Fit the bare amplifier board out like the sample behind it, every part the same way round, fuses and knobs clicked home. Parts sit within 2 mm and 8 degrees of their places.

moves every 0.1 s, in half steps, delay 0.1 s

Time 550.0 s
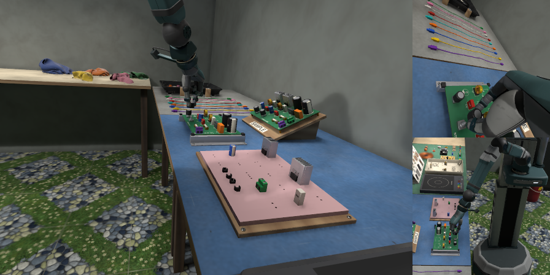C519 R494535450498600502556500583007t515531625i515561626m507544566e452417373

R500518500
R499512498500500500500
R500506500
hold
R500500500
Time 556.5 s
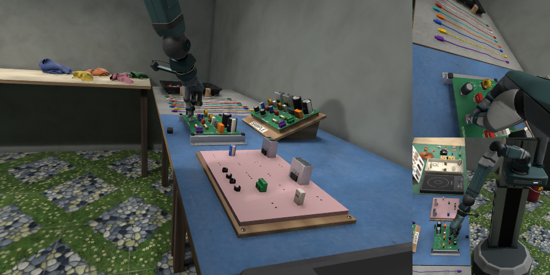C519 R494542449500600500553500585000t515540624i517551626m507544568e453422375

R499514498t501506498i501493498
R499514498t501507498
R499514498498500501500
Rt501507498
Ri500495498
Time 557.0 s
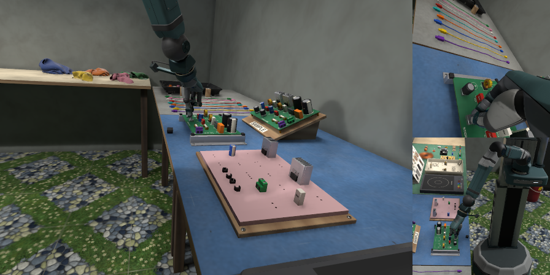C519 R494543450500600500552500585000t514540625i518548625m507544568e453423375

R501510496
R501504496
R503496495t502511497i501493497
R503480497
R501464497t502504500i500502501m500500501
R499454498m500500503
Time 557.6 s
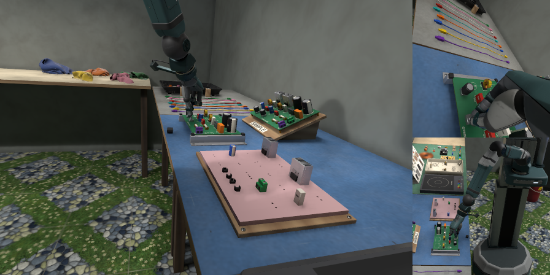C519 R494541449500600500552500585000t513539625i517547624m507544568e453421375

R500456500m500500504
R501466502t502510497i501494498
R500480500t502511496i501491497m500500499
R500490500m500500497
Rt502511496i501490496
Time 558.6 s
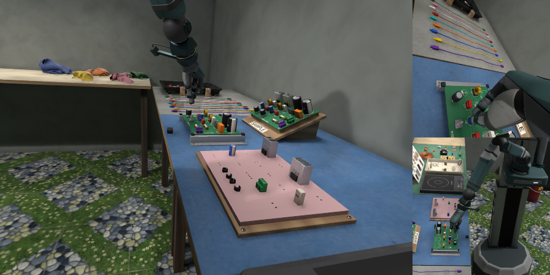C519 R494531449500600500552500585000t513542624i517552626m507544568e451414372

R499482498499502503500
R500480487495512512500
R501484479493526523500
R503492470490540533500
R502498461485550538500i501497499
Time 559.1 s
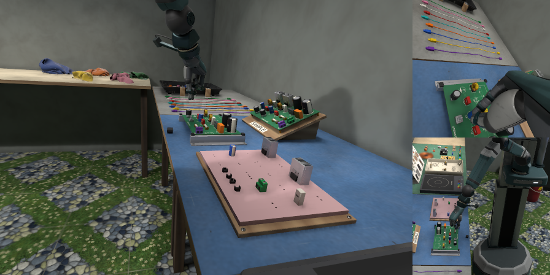C519 R494528446488599497562510577000t514541624i517552626m507544568e451411370

R502500455482558542500
R502500453479562540500
R503502451476564537500t501504499
R502504449474566536500
R500504449473566532500
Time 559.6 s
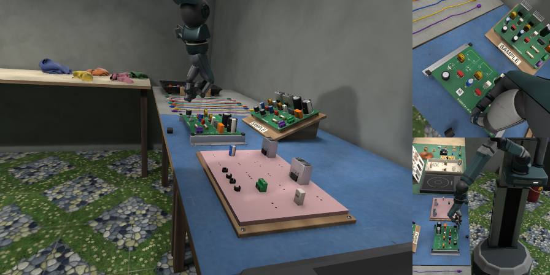C519 R493528434452588497583546531000t514541624i518552626m507544568e455412368

R498502450469566529500
R497502451468566525500
R497502451465566522500
R496502449462566519500t501503498
R494500449459564516500
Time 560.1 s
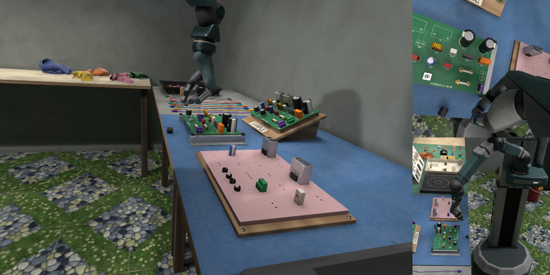C519 R491528421435575510569564465000t514541624i518552626m507544568e459416367

R493500452456562512500i500498499
R493500452453562509500i500498499
R491502453450560508500
R491500453447556505500
R490498457446552501500
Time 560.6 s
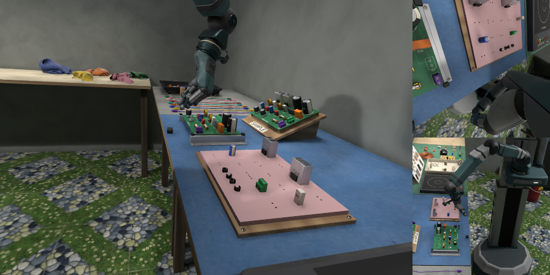C519 R490528408436575516527542413000t514541623i518552625m507544568e464423368

R491498459447546498500
R493500465453538498500
R495500472461528498500
R496500480474518498500t501498500i500503501m500500502
R496500489483512499500t501489501i499512502m500500505
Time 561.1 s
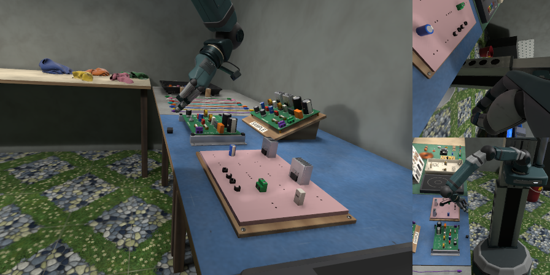C519 R489527398441581506493502400000t514541623i518552625m507544568e468433369

R498500494491506499500t501483501i499518501m500500506
Ri498515500
Rt500492500i498508499
hold
B501500500
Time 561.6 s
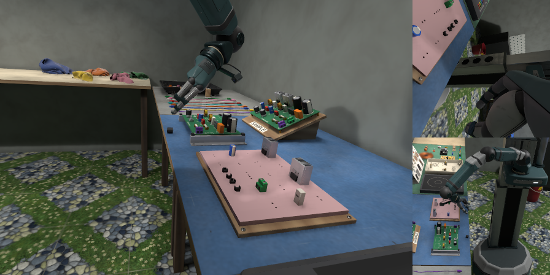C519 R488527397442582503489497401017t515525624i516569626m507544574e468435369

B509500500
Rt500501500 B523500500
B539500500
B550500500
B555500501
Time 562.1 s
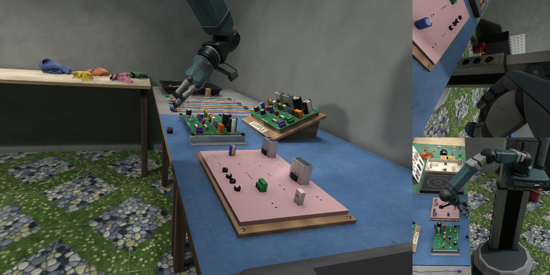C519 R485528411442581504490497401016t515525624i515569626m507544574e465435383

B554500501
B548500501
B537500500
B521500500
hold
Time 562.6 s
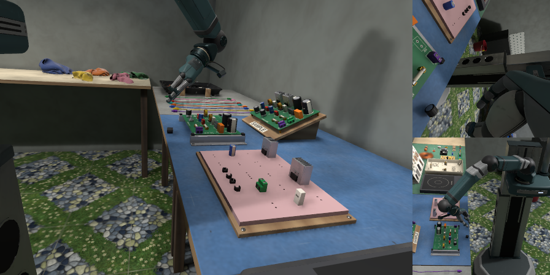C519 R479528433442582503490496401016t515525624i515569626m507544574e459435405

hold
hold
hold
hold
hold
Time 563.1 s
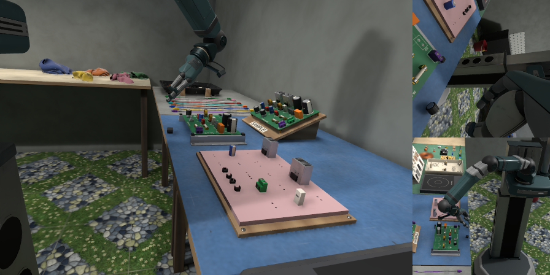C519 R480528432442582503490497401016t515525624i515569626m507544574e459435404

hold
hold
R500508500501498502500
R502516499500496506500
R503530497502494512500
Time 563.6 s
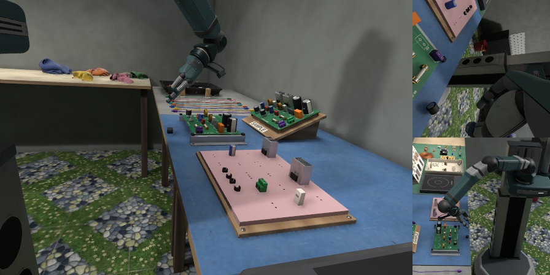C519 R480529432440580503491497400016t515525624i515569626m507544574e460437405

R505546496501494515500
R506568498501494515500
R504582499502494512500
R501578497502496508500
R501564497
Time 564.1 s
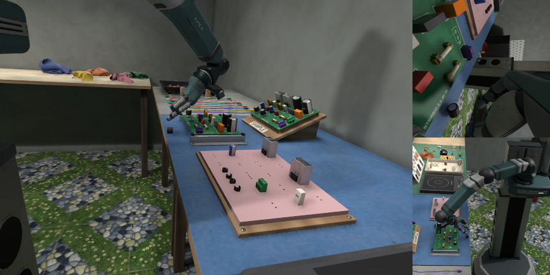C519 R480546432431573500497497400016t515525624i515569626m507544574e462459405

R502544499
R500528500
R500514500
hold
hold
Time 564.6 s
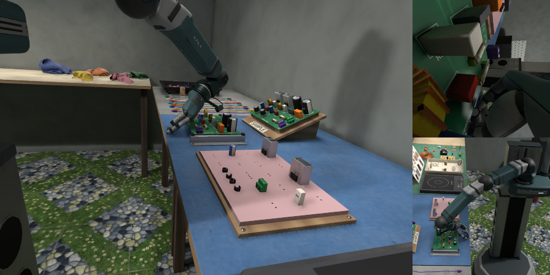C519 R480553431431573500497497400016t515525624i515569626m507544574e462467405

hold
R501498502
Rt500504501i500494500
R501500502
Rt500504500i500494499
Rt500506500i500493500
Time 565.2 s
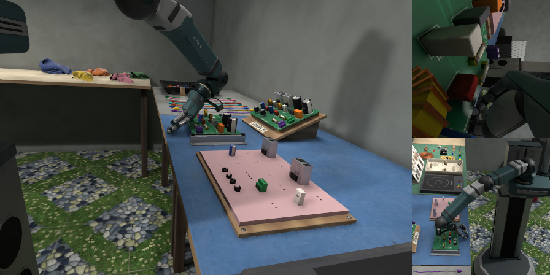C519 R480553432432573500497497400010t515529625i515564626m507544574e461467405

Rt500506500
Rt500502500i500499500
Rt501503499i501496498
Rt501505498i501493497m500500497
Rt501506498
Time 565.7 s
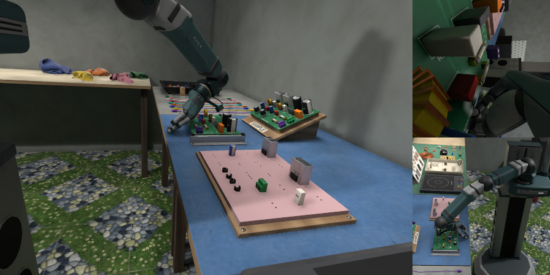C519 R481553432432573500497497400007t515531625i515562626m507544574e461467405

Rt500508498i501492498m500500497
R500498500m500500497
R500490500m500500497
R502478499502500499500t501507498m500500497
R512462498506500498500
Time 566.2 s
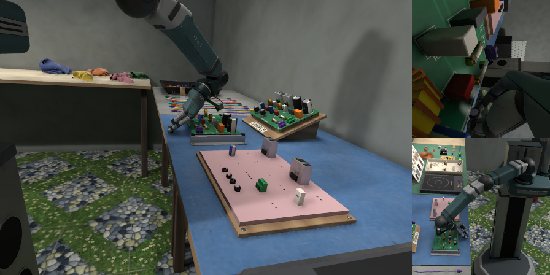C519 R481551432432573501497498400006t515531625i515560626m507544569e462464405

R523446499511500496500m500500497
R535428497522500491500
R544418492534498483500
R549414482548492474500
R544420475560486466500
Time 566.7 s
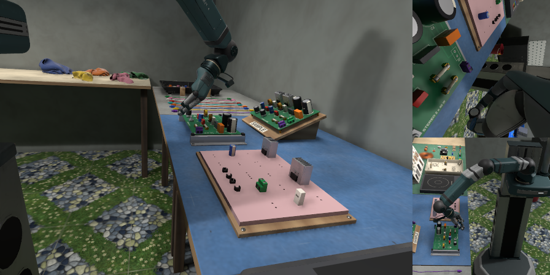C519 R489535431439577516498519402006t515531624i515560626m507544566e465442401

R534442470562480457500
R523464467558476452500
R512484467554474447500
R507496464548474442500
R507500462543474440500
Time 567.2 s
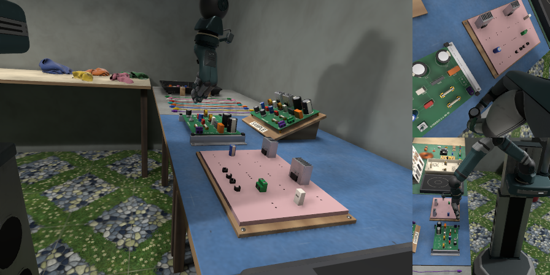C519 R498524423468580551539560430006t515531624i515560626m507544566e454397380

R507502462540474434500
R508504461534474430500
R510504461528476430500
R510504461521480430500
R508504466518484431500
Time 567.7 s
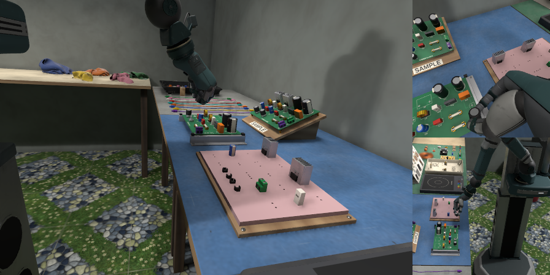C519 R501524415498573568581541458006t515531624i515560626m507544566e452392374

R505504471514488439500
R505504477509492451500
R503506484505494465500
R503506491503498478500
R503504495503500489500
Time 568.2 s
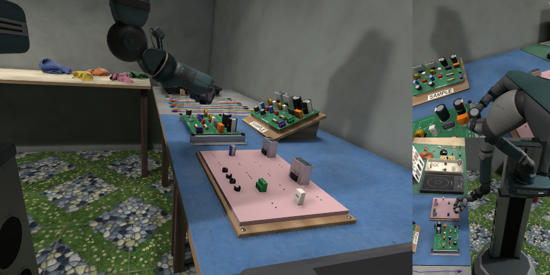C519 R503524409522562575595504469006t515531624i515560626m507544566e463403376

hold
hold
hold
B504500500
B515500500
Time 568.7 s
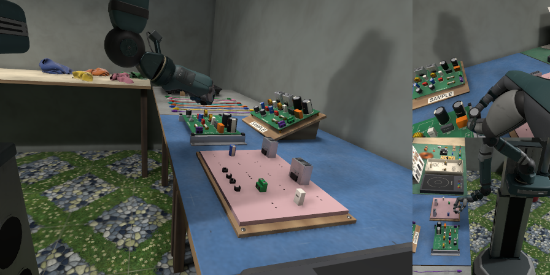C519 R504524408524561576595501469006t515531624i515560626m507544566e465406377

B530500500
B544500501
B554500501
B558500501
B556500501
